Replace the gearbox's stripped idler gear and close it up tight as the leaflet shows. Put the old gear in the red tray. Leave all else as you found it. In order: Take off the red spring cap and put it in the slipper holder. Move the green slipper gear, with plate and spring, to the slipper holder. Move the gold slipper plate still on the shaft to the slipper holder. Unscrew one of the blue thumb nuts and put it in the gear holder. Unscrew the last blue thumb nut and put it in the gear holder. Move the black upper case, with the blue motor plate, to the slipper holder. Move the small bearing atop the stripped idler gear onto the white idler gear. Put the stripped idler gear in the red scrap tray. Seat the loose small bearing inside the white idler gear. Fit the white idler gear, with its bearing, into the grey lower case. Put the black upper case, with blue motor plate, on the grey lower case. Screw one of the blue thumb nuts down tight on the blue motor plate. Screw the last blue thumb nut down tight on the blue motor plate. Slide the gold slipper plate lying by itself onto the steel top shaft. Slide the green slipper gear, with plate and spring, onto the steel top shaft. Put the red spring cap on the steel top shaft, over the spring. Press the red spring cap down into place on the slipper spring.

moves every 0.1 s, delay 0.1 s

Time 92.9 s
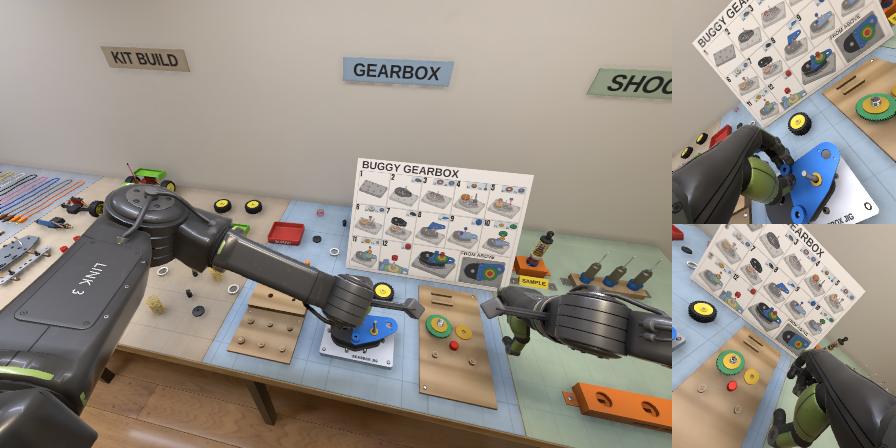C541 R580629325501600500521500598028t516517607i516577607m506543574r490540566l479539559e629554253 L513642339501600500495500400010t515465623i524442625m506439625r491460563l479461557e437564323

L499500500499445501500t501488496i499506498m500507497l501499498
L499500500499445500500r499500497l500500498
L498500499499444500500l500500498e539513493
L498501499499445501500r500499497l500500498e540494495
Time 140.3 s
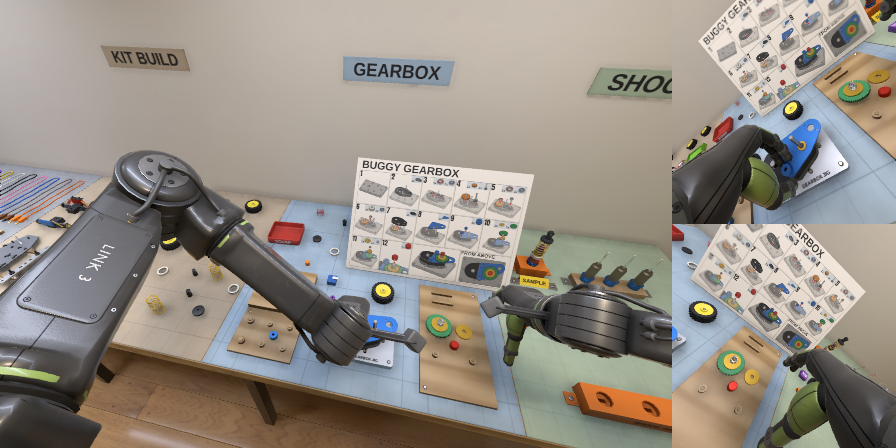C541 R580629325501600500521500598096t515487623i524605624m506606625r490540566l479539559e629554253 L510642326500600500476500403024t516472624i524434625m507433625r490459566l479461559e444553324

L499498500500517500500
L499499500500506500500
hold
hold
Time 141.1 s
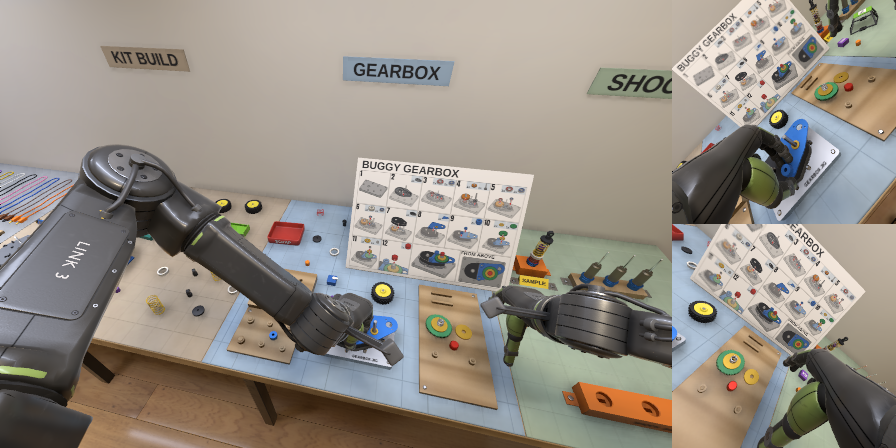C541 R580629325501600500521500598096t515487623i524605624m506606625r490540566l479539559e629554253 L510642327500600500456500410018t515470624i524437625m507437625r490459566l479461559e437551323

L499499499500487500500
L499499499500475500500t500497501m500499500
L500500500500460500500t501500500m500502500
L500500501499449501500t501495498i499503499m500505498r500500499l500500499
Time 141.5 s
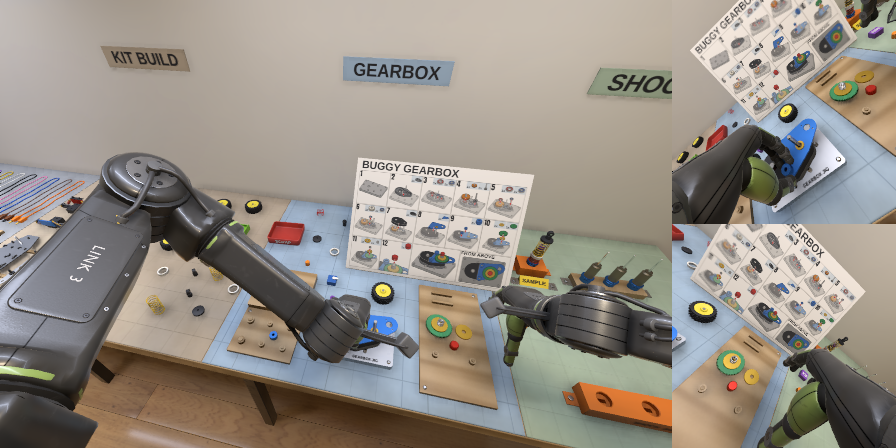C541 R580629325501600500521500598096t515487623i524605624m506606625r490540566l479539559e629554253 L510642327500600500482500402014t515467624i524440625m506437625r490459566l479461559e441553323

L499500501499444501500t501489496i498506498m500507497r500500497l500500497
L499500500500442501500t501486495i498507498m500507497
L499500500500441501500r500500497l501500497
L498500500499442501500t502487496i499506498m500507498r500500497e530512494
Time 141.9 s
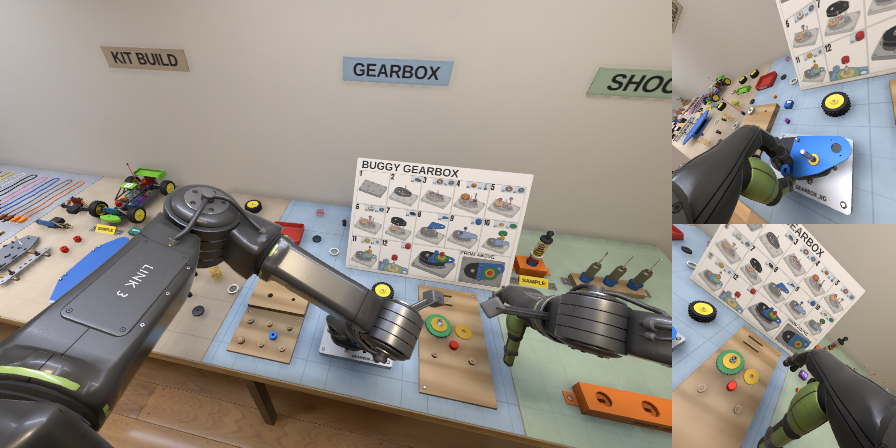C541 R580629325501600500521500598096t515487623i524605624m506606625r490540566l479539559e628554253 L510642327500600500561500421009t515465623i523442625m506440624r490459563l479460557e455564323

L498500500499443500500l501499498e529497495
L499500500500442500500r500500497l500499498e523493496
L499500500500442500500l500500498
L499499501500442500500r500499497l500500498
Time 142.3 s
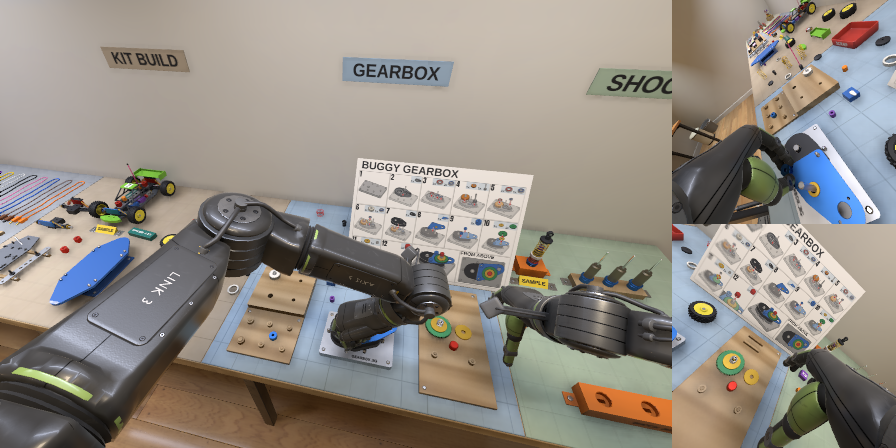C541 R580629325501600500521500598096t515487623i524605624m506606625r490540566l479539559e628554253 L510642327500600500600500505009t514465623i523442625m507440625r490459559l479460554e467567321

L499499501499442499500
L499500501500442499500
L500499501500442499500t503488496r500499498l500499499
L500499501500442499500
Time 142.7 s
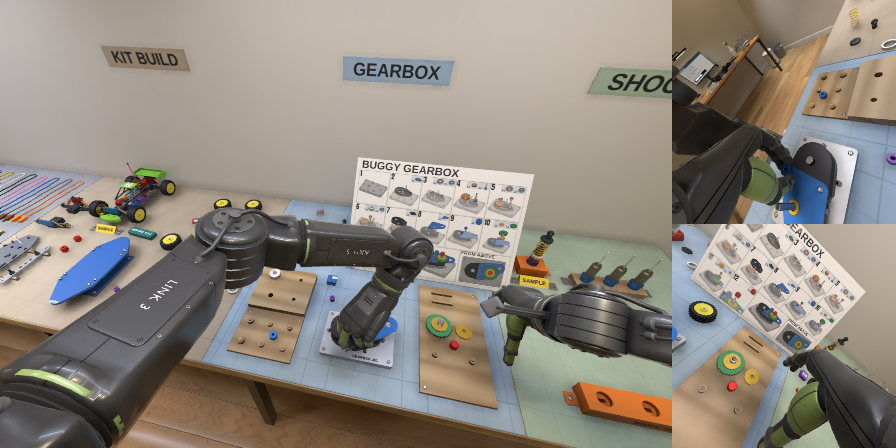C541 R580629325501600500521500598096t515487623i524605624m506606625r490540566l479539559e629554253 L510642327499600500570500572009t514464623i523442625m507439625r490459557l479460552e464572320

L500499500500441499500m499508496r500499499l500499499
L499499500500441499500
L499499500500442499500
L499499500500442499500
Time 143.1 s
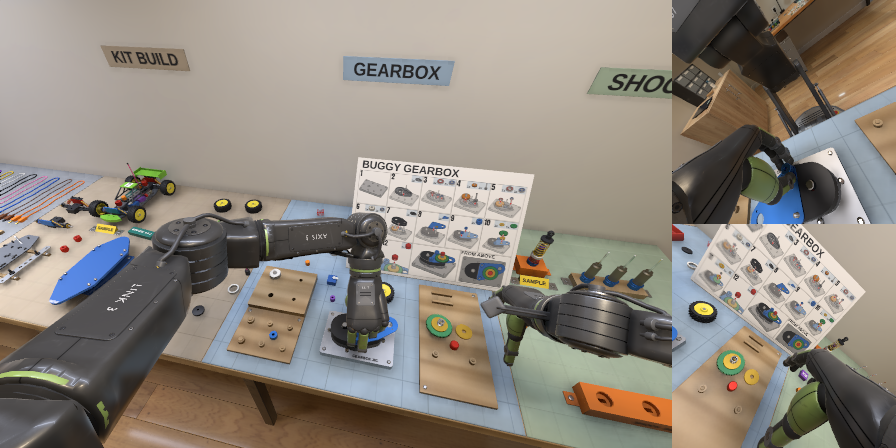C541 R580629325501600500521500598096t515487623i524605624m506606625r490540566l479539559e629554253 L510642327499600500490500600008t516464623i524441625m506440624r490458556l478458551e449576321

L499499499500442499500
L499498499501444498500i499509497m500506498
L499498499501454498500
L499498499500467498500
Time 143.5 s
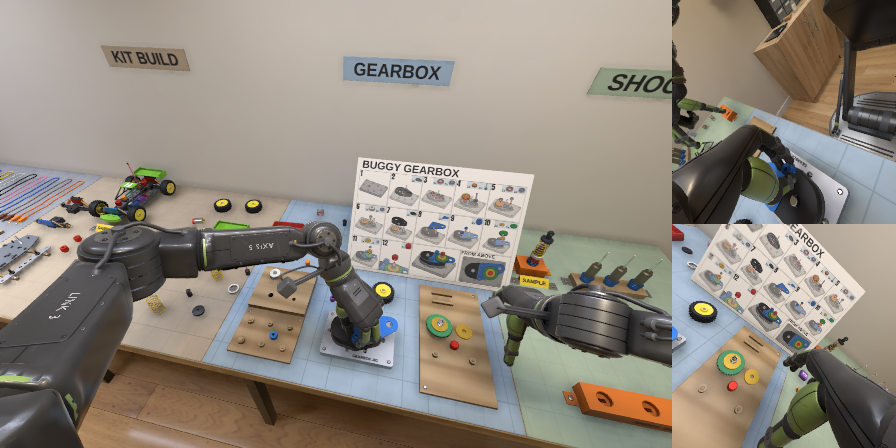C541 R580629325501600500521500598096t515487623i524605624m506606625r490540566l479539559e629554253 L510642326500600500416499554008t516464623i525441625m506441625r490458556l478458551e423577317

L500498499499482499500
hold
hold
hold
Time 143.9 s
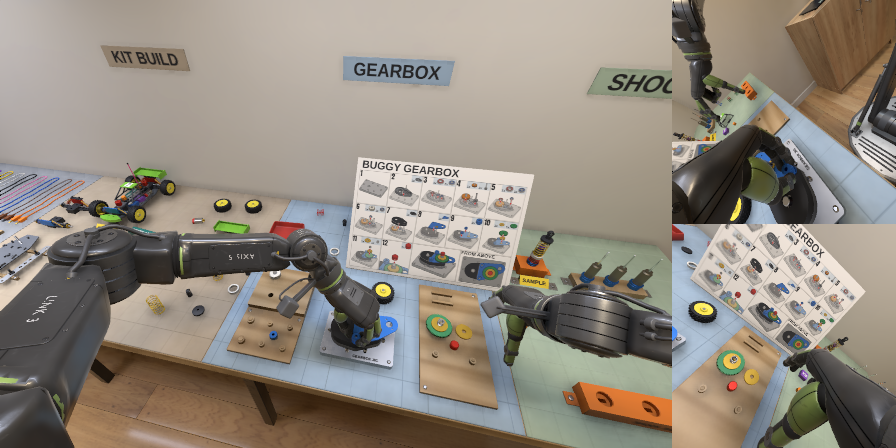C541 R580629325501600500521500598096t515487623i524605624m506606625r490540566l479539559e629554253 L510642326500600499408500540008t516465623i525442625m506441625r490458556l478458551e419576315

Lt500491497i498505498m500504498
L500499499501503500500t500497499i499502499m500501499
L500499499501513500500t500501500i500499500m500499500
L500499500501526500500t500503500i501497500m500497500
L500500501501540501500t500504500i500496500m500495500
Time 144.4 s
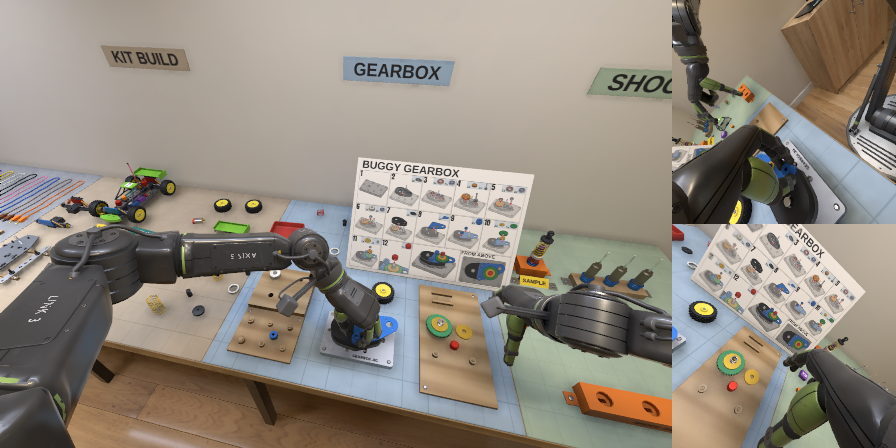C541 R580629325501600500521500598096t515487623i524605624m506606625r490540566l479539559e629554253 L510642326500600500412500547010t516466623i525441625m506440625r490458556l478458551e421577316

L500500500501552501500i500497500m500496500
L501499500500557501500i500498500
L501499500500558501500
L500499499501558500500i500499500
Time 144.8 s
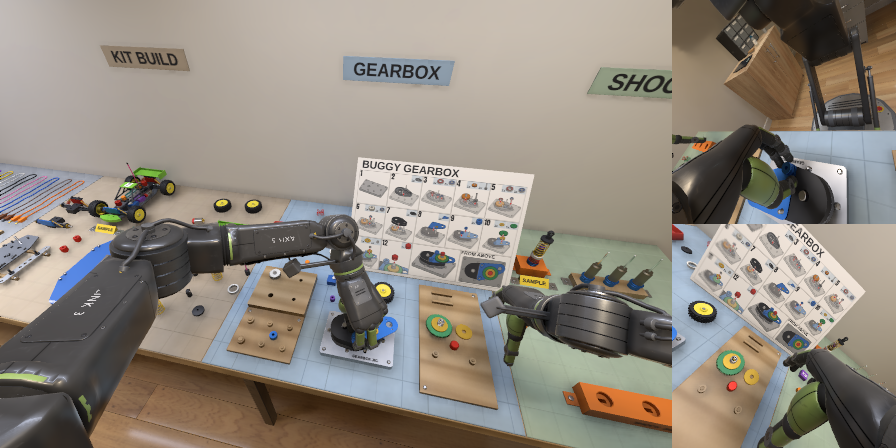C541 R580629325501600500521500598096t515487623i524605624m506606625r490540566l479539559e629554252 L510642327500600500473500596019t516469623i525436625m506436625r490458556l478458551e445577321

L499499499501559500500t500501500i500499500m500499500r500501502l500501501
L499499499502559501500
L499499499502559501500i499499500r500502503l500500503
L499499499501559501500t499502501r500503503l501501503e530479498
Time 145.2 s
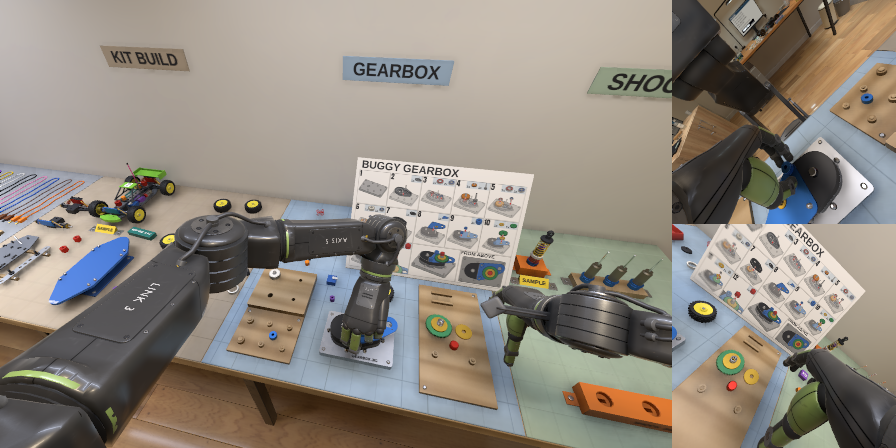C541 R580629325501600500521500598096t515487623i524605624m506606625r490540566l479539559e628554252 L510642327501600500556500583020t516470623i525435625m506435625r490459558l478459552e462573320

L498500498501559501500i499499500m500499500r500501506l501503504
L498500498501559500500l501502503
L498500498500558500500t500501500l501501503
L498499498501558500500r500500502
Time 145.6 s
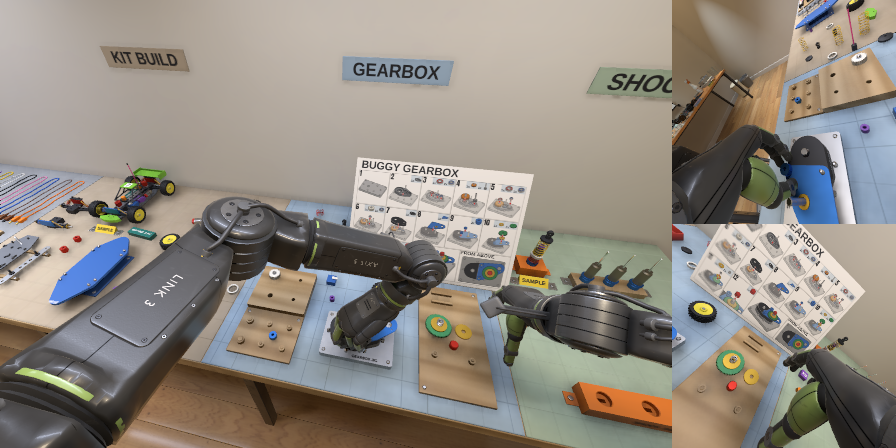C541 R580629325501600500521500598096t515487623i524605624m506606625r490540566l479539559e628554253 L510642327500600500598500521023t515472624i524434625m506434625r490460563l479462556e467567321

L498499498501558500500r500500502
L499498498500558500500l500500501
L499498498500557500500e481481505
Re500501501 L498498498500557500500e467495506
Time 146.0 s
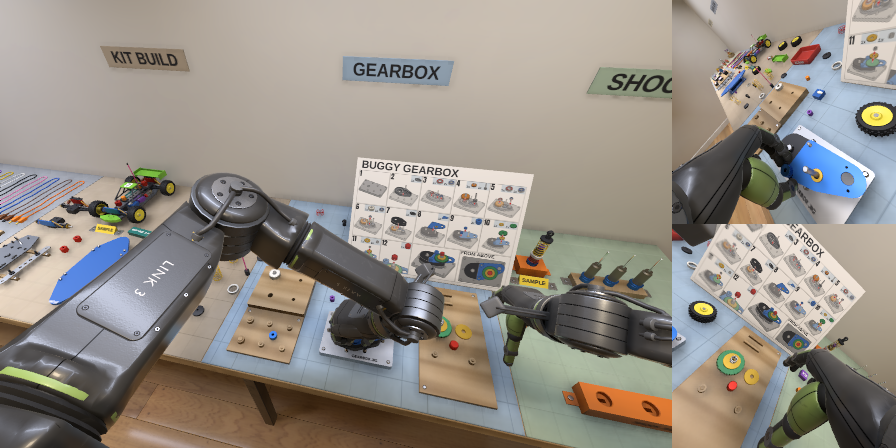C541 R580629325501600500521500598096t515487623i524605624m506606625r490540566l479539559e628554253 L510642327500600500579500439024t515473624i524434625m506434625r490460566l479462558e464558322

L498498499501558499500l500499501e453506505
Re501502499 L499498499501558499500e451499503
L499499498501556499500
L499497499501546499500
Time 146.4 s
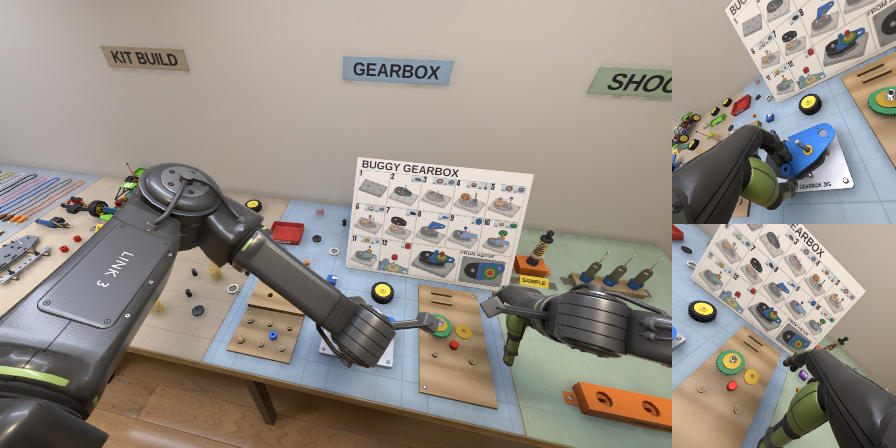C541 R580629325501600500521500598096t515487623i524605624m506606625r490540566l479539559e629555253 L510642326500600499505499400024t515473624i524434625m506434625r490460566l479461559e447557324

L499499499501533499500
L499499500500518499500
L499499500
L499499500500500500500
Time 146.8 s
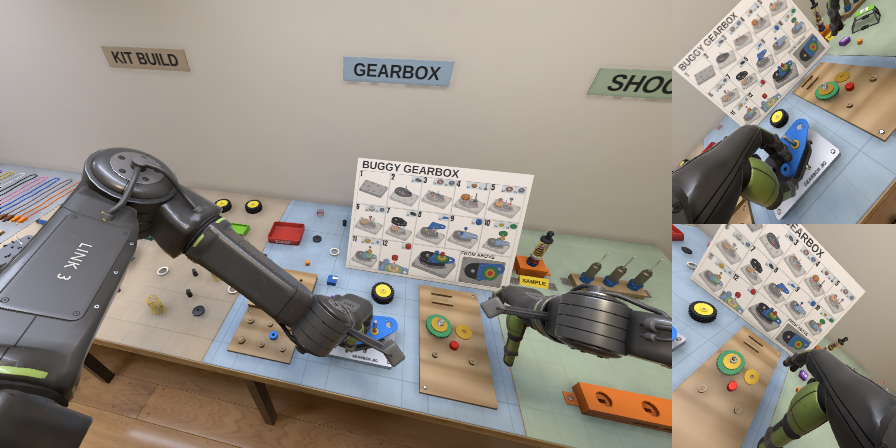C541 R580629325501600500521500598096t515487623i524605624m506606625r490540566l479539559e629555252 L510642326500600500455500411024t515473624i524434625m506434625r490460566l479461560e437551323

hold
hold
Lt500496500i500504500m500504500
L499499500500499500500
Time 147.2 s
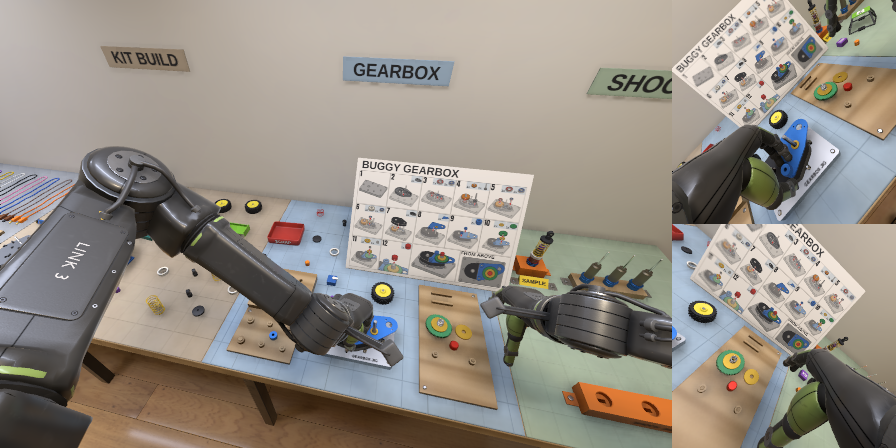C541 R580629325501600500521500598096t515487623i524605624m506606625r490540566l479539559e629555252 L510642326500600500455500411022t515472624i524435625m506435625r490460566l479461560e436551323

L499499500500498500500t500496500i500504500m500504500
L499499499500496500500t500497500i500504500m500504500
L499500499500487500500t500497500
L500500499500475500500t500497499i500501499m500501499
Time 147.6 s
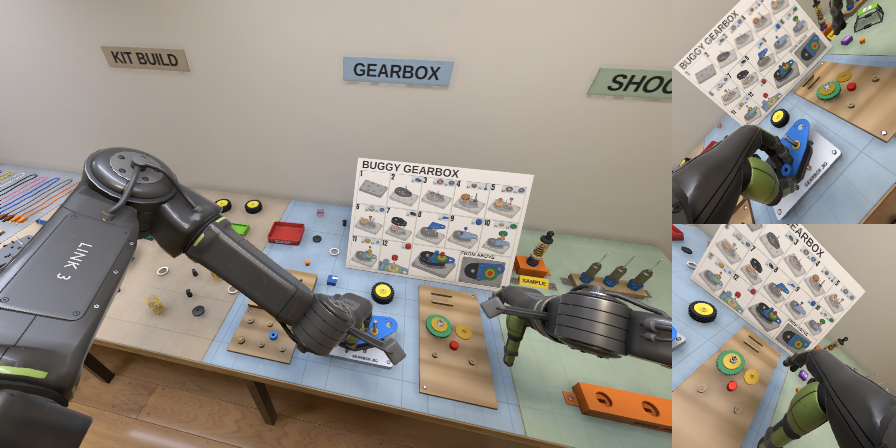C541 R580629325501600500521500598096t515487623i524605624m506606625r490540566l479539559e629555252 L510642327500600500464500407013t515467624i524440625m506439625r490460566l479461560e438553323

L500499500500460500500t500492497i499503498m500503498r500499498l500500498
L500499501500448500500t501487495i499506498m500506497r500500497e537521501
L500500501500443500500t502487496l501500497
L499500501499442501500t502487496r500500497
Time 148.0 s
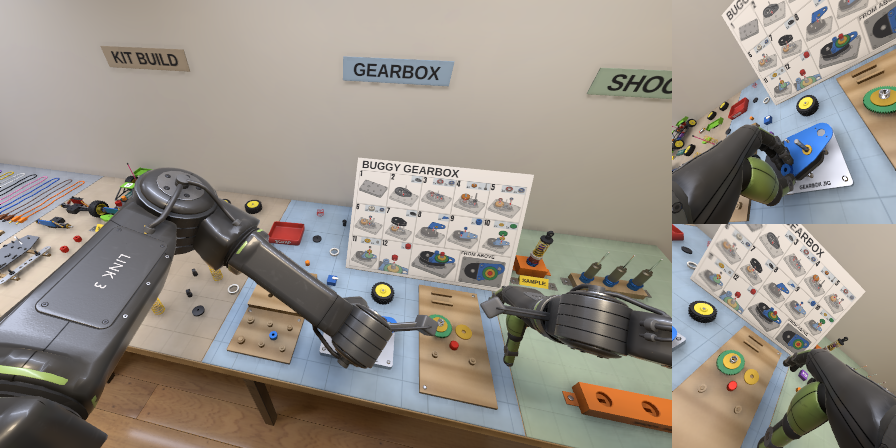C541 R580629325501600500521500598096t515487623i524605624m506606625r490540566l479539559e629555253 L510642327500600500532500405009t515465623i524442624m506440624r490460563l479461557e452561324

L499500501499441501500i499505498m500506498r500500497l501499498
L498500501499441501500t502486495r500500497l500500498e531511494
L498500501500442500500i499506498r500500497l500500498e529498495
L499500501500442500500l500500498e523494496
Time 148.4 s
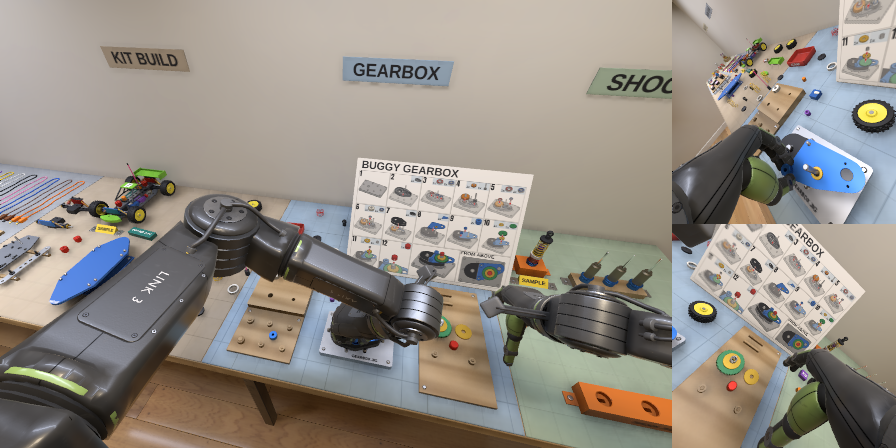C541 R580629325501600500521500598096t515487623i524605624m506606625r490540566l479539559e629555253 L510642327500600500588500453009t515465623i524442624m506441624r491460560l479460555e461567322

Re499496502 L499500501500442500500r500499497l500499498
L499500501499441500500
L499500502499441499500
L499500502500442499500t503487496i498506498r499499499l500499498
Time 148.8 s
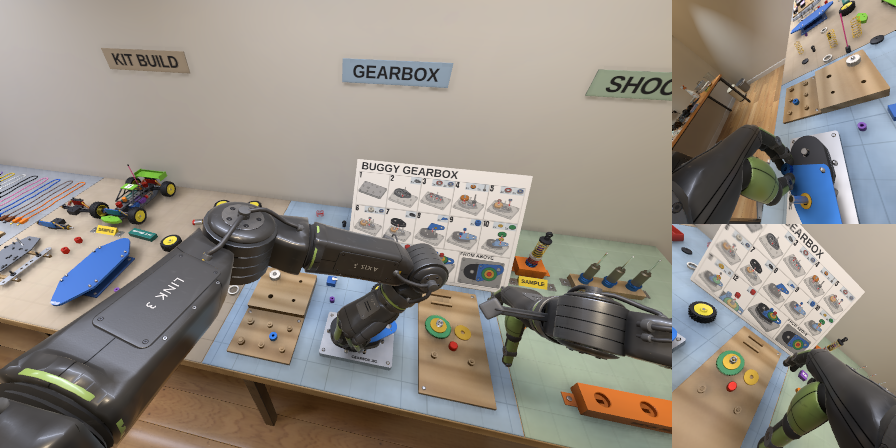C541 R580630325501600500521500598096t515487623i524605624m506606625r490540566l479539559e628555253 L510643327499600499593501537008t515464623i524441624m506440624r491459557l479459553e467569320

L499499501500442499500
L499499501500442499500
L499500501500442499500t502488496i498508497m499507497r500498499
L499499500500442500500
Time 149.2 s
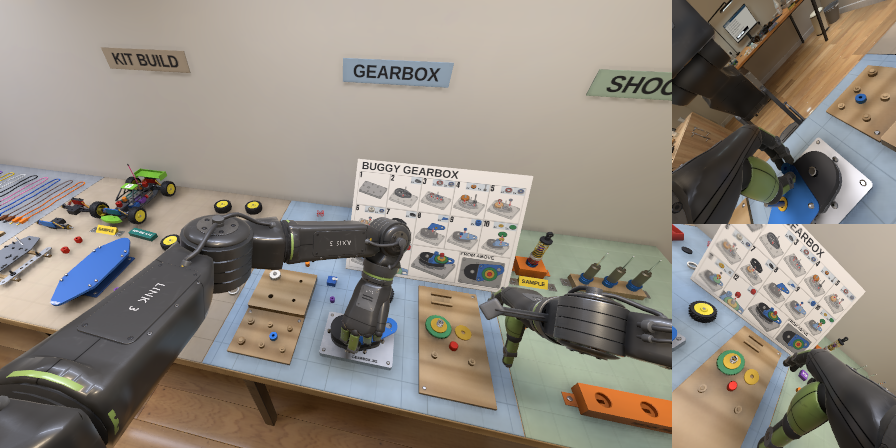C541 R580630325501600500521500598096t515487623i524605624m506606625r490540566l479539559e628555253 L510643327500600500533501594009t516463623i524440625m506440624r490458557l478459551e459575321

L499499499500441499500
L499499499500442499500
L499499499500442499500t499490497i499508498m500505499
L499499499500444499500t499488496m500505498
